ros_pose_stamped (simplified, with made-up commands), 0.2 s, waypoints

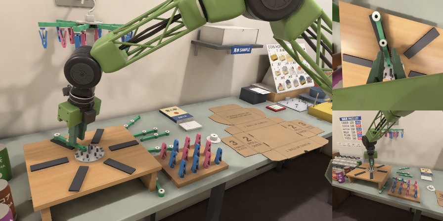R 1063 116 110, 22 -9 -97, -39 -92 0, 20. Base. Camera 751 712 497, 8 -92 -40, -99 -11 7
pose: {position: {x: 1.0629, y: 0.1163, z: 0.1102}, orientation: {x: 0.973, y: -0.199, z: 0.119, w: 0.022}}
gripper: {position: 0.0198}
base: {forward: 0.0000, left: 0.0000, turn_left: 0.000}

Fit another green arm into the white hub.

pose: {position: {x: 1.0396, y: 0.0956, z: 0.1266}, orientation: {x: 0.973, y: -0.198, z: 0.118, w: 0.024}}
base: {forward: 0.0001, left: 0.0000, turn_left: 0.000}
